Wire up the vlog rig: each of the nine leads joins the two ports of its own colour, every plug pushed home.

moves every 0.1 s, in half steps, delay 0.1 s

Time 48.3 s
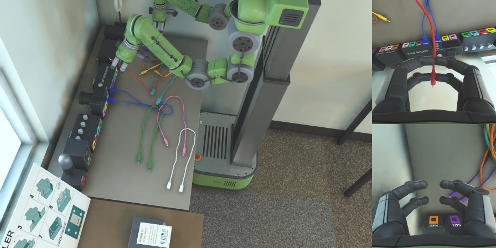C555 R486816614500600500489500401021t518482631i518518631m482518631r482482631e558770592 L448777500468595505473496404000t519506629i518496629m482489629r482510628e529764492

L478586387493488470500
L480586386495488469500
L486586386498488470500
L492586385499488474500
L500588386501490482500
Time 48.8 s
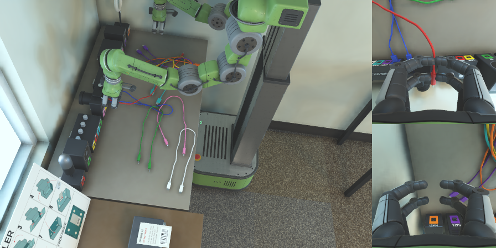C555 R486816614500600500489500401021t518482631i518518631m482518631r482482631e558770592 L444800471495600500483500402000t519506629i518496629m482489628r482510628e519763482

L503592389500490491500
L507602407499492498500
L506606430498494501500
L504588461
L501558482
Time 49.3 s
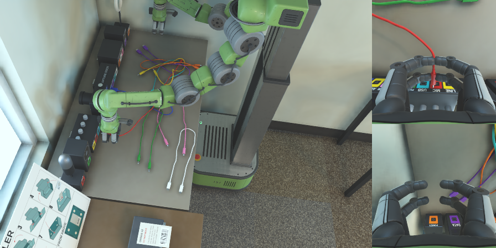C555 R486816614500600500489500401021t518482631i518518631m482518631r482482631e558770592 L445824450501600501489501401000t519506629i518496629m482489628r482510628e518767474

L500528496
hold
hold
hold
hold
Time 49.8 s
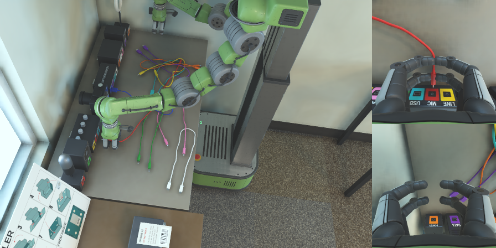C555 R486816614500600500489500401021t518482631i518518631m482518631r482482631e558770592 L445830449499600500489500401000t519506629i518496629m482489628r482510628e518769473

hold
L502498504
hold
hold
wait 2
L495498502501498502500
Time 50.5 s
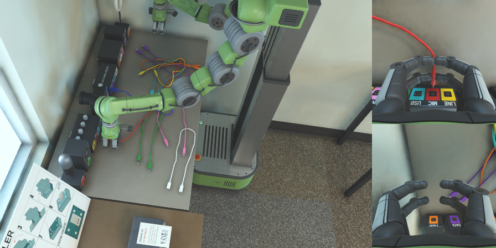C555 R486816614500600500489500401021t518482631i518518631m482518631r482482631e558770592 L445830449499600500489500401000t519506629i518496629m482489628r482510628e518769473

L488498503
L484496503499498503500
L486496502499500503500
L486496502
L488498503
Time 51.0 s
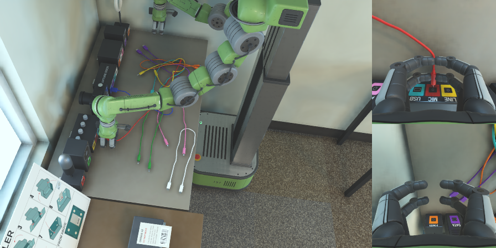C555 R486816614500600500489500401021t518482631i518518631m482518631r482482631e558770592 L441829450498600500490500401000t519506629i518496629m482489628r482510628e516768473

L488498503
L488498503
L487496501
L487496501
hold
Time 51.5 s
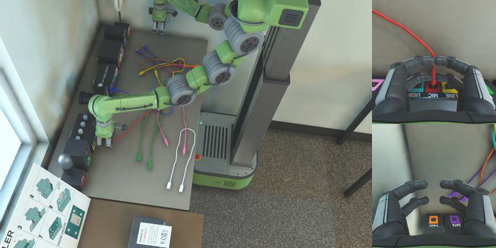C555 R486816614500600500489500401021t518482631i518518631m482518631r482482631e558770592 L438829450498600500490500401000t519506629i518496629m482489629r482510628e513766473

hold
hold
L496496500
L492494501
L487494501
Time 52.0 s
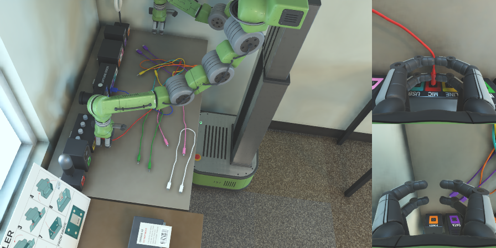C555 R486816614500600500489500401021t518482631i518518631m482518631r482482631e558770592 L437829450498600500490500401000t519506629i518496629m482489629r482510628e512765473

L486494502
L483492501499500503500
L483492501
hold
hold
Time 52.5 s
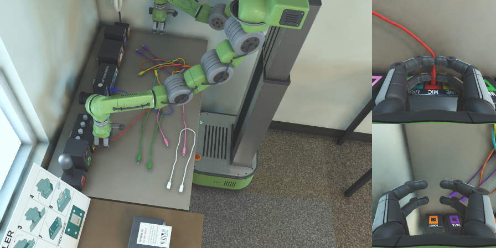C555 R486816614500600500489500401021t518482631i518518631m482518631r482482631e558770592 L435829450498600500490500400000t519506629i518496629m482489629r482510628e510764472

hold
hold
L496492502t499483486i500526477m500528479r500473479
L502492499t499494494i500513490m500516490r500485491
L503492501500500500500t500507501i500494500m500500499r500501500
L501490502t500511502i500487502m500494502r500507502
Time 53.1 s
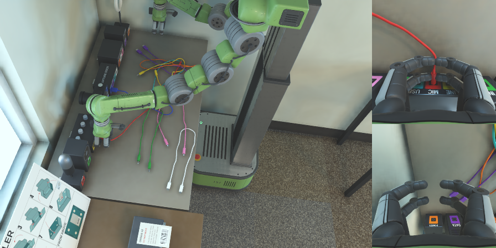C555 R486816614500600500489500401021t518482631i518518631m482518631r482482631e558770592 L435829451497600500490500400000t518507629i518496628m482489629r482511629e511765473

L500486500t501512502i500485502m500493501r500507501
L503478501t500507501i500487501m500493501r500507501
L508468507500502500500t500502500i500496500m500497500r500503500
L513460518500506500500t500499500r500500501
L527464545500516500500i500502500m500501500r500499500
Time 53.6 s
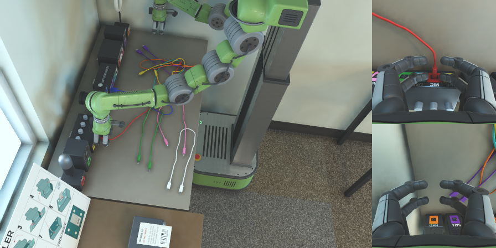C555 R486816614500600500489500401021t518482631i518518631m482518631r482482631e558770592 L436824452497600500489500401021t518518631i518481630m482482630r482518631e512765473

L541472572499526498500r500499500
L553486595499532498500
L558494605501536497500
L561500611501538497500
L560500609501540497500i500501500
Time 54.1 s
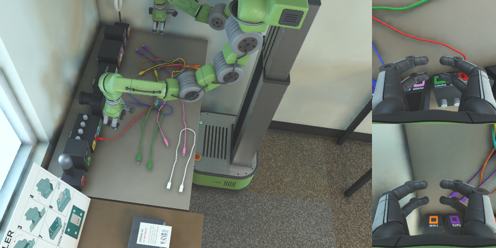C555 R486816614500600500489500401021t518482631i518518631m482518631r482482631e558770592 L447819472498600500465500406019t519517631i518482630m482483630r482518631e523770482

L560502609501540497500
L558502610501540497500
L559500612499538498500
L559500612500538500500
L558500610502538499500
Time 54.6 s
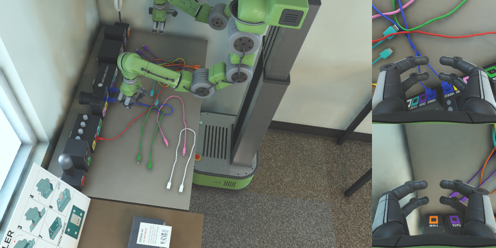C555 R486816614500600500489500401021t518482631i518518631m482518631r482482631e558770592 L463819503498600500433499426018t519517631i518483630m482483630r482518631e539775492

L558500610501538497500
L556498611501540497500
L556500611501540497500
L556504611502538499500
L554510607502536499500
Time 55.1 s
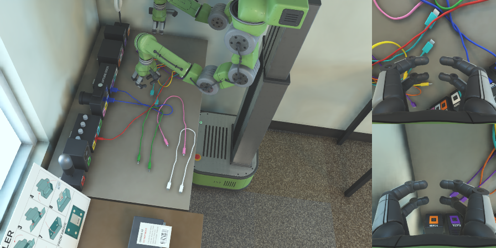C555 R486816614500600500489500401021t518482631i518518631m482518631r482482631e558770592 L476820528500600500413499450018t519517631i518483630m482483630r482518631e544775496

L549522594502530499500
L541532576502522499500
L526530548
L512520523502504499500
hold
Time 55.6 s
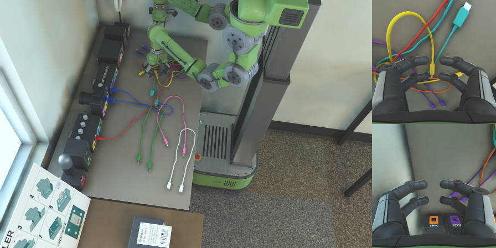C555 R486816614500600500489500401021t518482631i518518631m482518631r482482631e558770592 L486826548500600500405500468018t519517631i518483630m482483630r482518631e546777501

L502502499
hold
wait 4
L501498497
hold
hold
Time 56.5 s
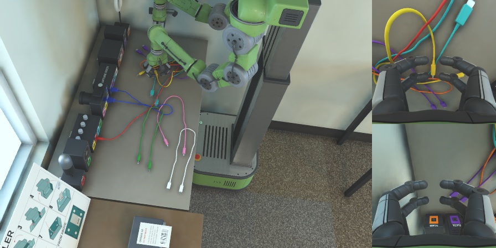C555 R486816614500600500489500401021t518482631i518518631m482518631r482482631e558770592 L486826548500600500405500468018t519517631i518483630m482483630r482518631e547777501

hold
L502504499501502502500t500501500i500499500m500499500r500501500
L502508499
L502518499501504502500
L502524499503506501500
L502530499
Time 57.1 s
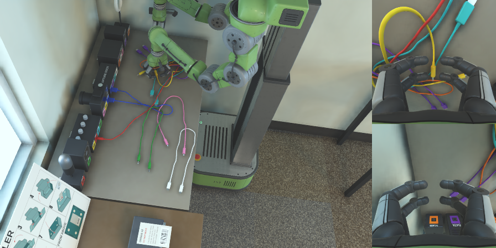C555 R486816614500600500489500401021t518482631i518518631m482518631r482482631e558770592 L486829548499600501404499470019t519518631i518482630m482482630r482518631e547778501

L500530500
L502524499
L501514497
L502506499
hold
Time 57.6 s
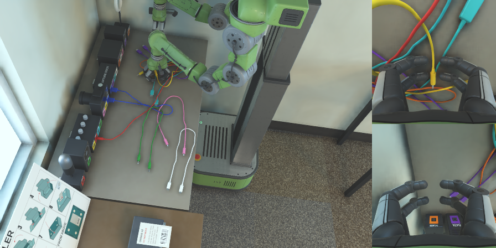C555 R486816614500600500489500401021t518482631i518518631m482518631r482482631e558770592 L486835548499600501404499472019t519517629i518482630m482482630r482518631e548780500

L504504498t500501502
hold
Lt500499502i500502500m500503500r500497500
Lt500497502i500505501m500505501r500495500
L504506498i500505500m500505500r500495500
Lt500502501i500505500m500505500r500495500
Li500505500m500505500r500495500
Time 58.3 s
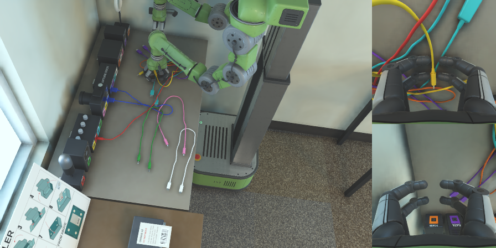C555 R486816614500600500489500401021t518482631i518518631m482518631r482482631e558770592 L485835548498600501404499472013t519515630i518486631m482486631r482514631e548780500

Li500505500m500502500r500495500
Li500505500m500500499r500500499
Li500505500m500500499
Li500505500
Li500505500
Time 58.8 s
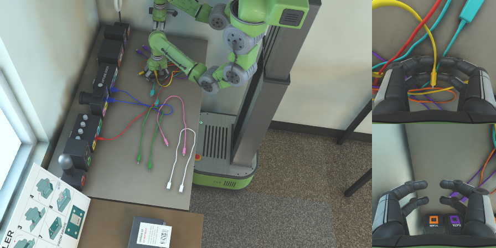C555 R486816614500600500489500401021t518482631i518518631m482518631r482482631e558770592 L486835548499600501404499472007t519517628i518494631m482487631r482513631e548780500

Li500505500
Lt500500502i500501500
Lt500494499i500508494m500510495r500491495
Lt500486494i500518485m500521486r500479487
Lt500480488i500526475m500529476r500470477
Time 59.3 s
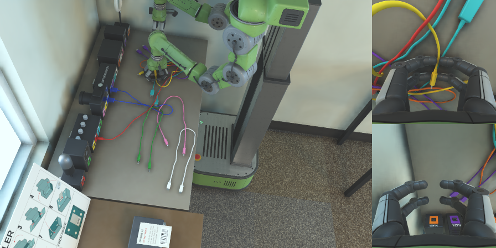C555 R486816614500600500489500401021t518482631i518518631m482518631r482482631e558770592 L486835548499600501404499472000t519514627i518499629m482489629r482512629e548780500

Lt500480488i500527474m500530475r500469475
hold
L505496498i500527475m500529478
L504490498t499481489r500469476
L502478499t499481488i500528474
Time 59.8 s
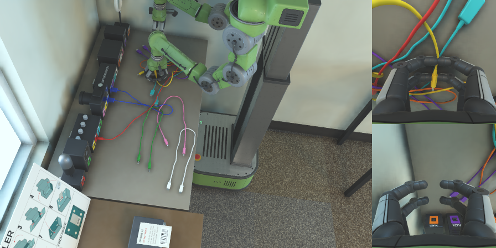C555 R486816614500600500489500401021t518482631i518518631m482518631r482482631e558770592 L486834548499600501404499472000t519511628i518499629m482491627r482511629e548780500

L502468499i500528473m500529478
L502472499i500528473
L502482499t501481487
L502490499
hold
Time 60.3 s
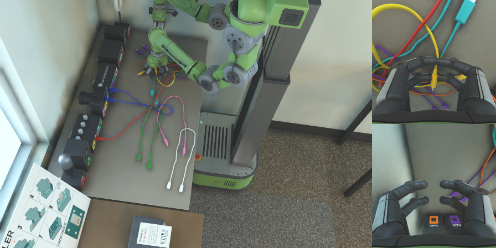C555 R486816614500600500489500401021t518482631i518518631m482518631r482482631e558770592 L486829548499600502404499472000t518511629i518499630m482491627r482511629e547779501

Lt501480485i500530470m500530478r500468475
Li500531469m500531478r500467475
L502496499m500531477
L502480499r500467474
L502456499500498500500r500467473
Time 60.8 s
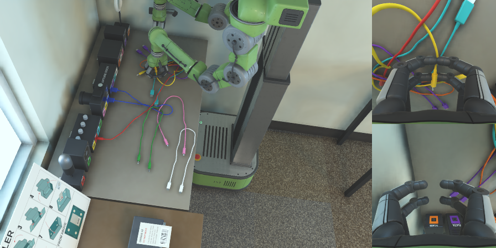C555 R486816614500600500489500401021t518482631i518518631m482518631r482482631e558770592 L486828548499600502404500472000t519511629i518499631m482491628r482511630e547778501

L501418497500494500500
L501384497501490502500
L504364498506482508500
L504356498514474516500
L505356498523470522500
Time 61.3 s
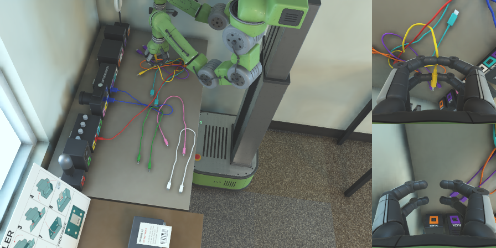C555 R486816614500600500489500401021t518482631i518518631m482518631r482482631e558770592 L486799548492600506408495460000t519511629i518499631m482491628r482511630e547769501

L504356498531468530500
L501358497534470533500
L496360502536474532500
L489360505536478532500
L484362509536482532500
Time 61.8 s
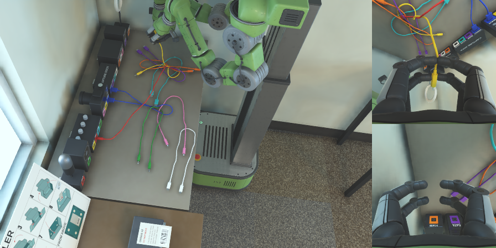C555 R486816614500600500489500401021t518482631i518518631m482518631r482482631e558770592 L485763549462587530424488436000t519511629i518499631m482491628r482511630e548766500

L483362512539484533500
L482362513539486533500
L479362512539488533500
L478360514539490533500
L478360514539490533500
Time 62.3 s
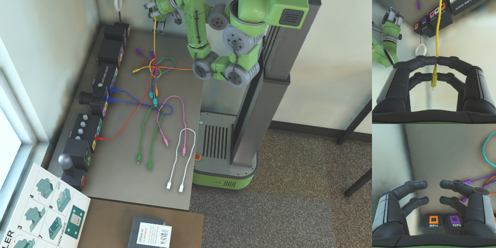C555 R486816614500600500489500401021t518482631i518518631m482518631r482482631e558770592 L478727553436559549435492424000t519511630i518499631m482491628r482511630e536763509

L478360514538490531500
L483358510533492525500
L489356505523496518500
L496354500514498511500
L500354496
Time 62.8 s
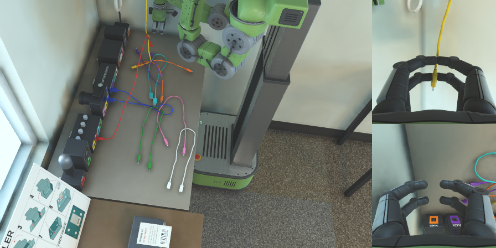C555 R486816614500600500489500401021t518482631i518518631m482518631r482482631e558770592 L473690556424533556440500420000t519511630i518499631m482491628r482511630e521746520

L502364495503498503500
L504386494
L503436497
Re498502501 L503492497e548498461
L501554497
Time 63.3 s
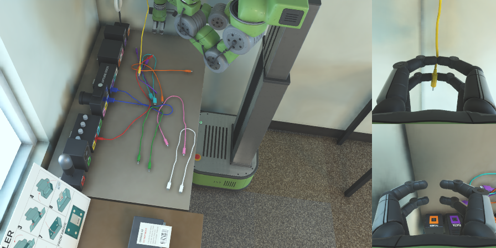C555 R486816614500600500489500401021t518482631i518518631m482518631r482482631e558770592 L473668555423532555441500419000t519511630i518499631m482491628r482511630e522725520

L504584498
L503586497
L499562498
L499532498498500501500
hold
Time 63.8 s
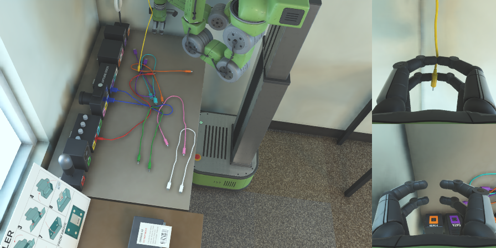C555 R486816614500600500489500401021t518482631i518518631m482518631r482482631e558770592 L473685555423531556441500419000t519511630i518499631m482491628r482511630e528742515

hold
hold
L504498498
hold
hold
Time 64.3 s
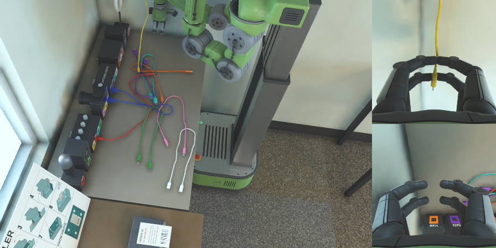C555 R486816614500600500489500401021t518482631i518518631m482518631r482482631e558770592 L473685555423531556441499419000t519511629i518499631m482491628r482511630e528742515

L504498498
hold
hold
hold
L501520497
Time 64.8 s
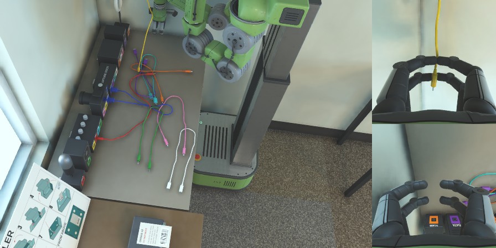C555 R486816614500600500489500401021t518482631i518518631m482518631r482482631e558770592 L473685555423531556441499419000t519511629i518499631m482491628r482511630e528742515

L498546495499498498500
L489586485496496495500
L480614474493492490500
L467626456487486480500
L456624441481482471500
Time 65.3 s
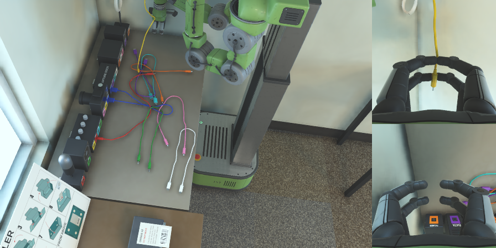C555 R486816614500600500489500401021t518482631i518518631m482518631r482482631e558770592 L470704551422536552444500417000t519511629i518499631m482491628r482511630e532754510

L450620432478480466500
L448620429477478462500
L451618425478478461500
L455616424480478461500
L458614420483480462500
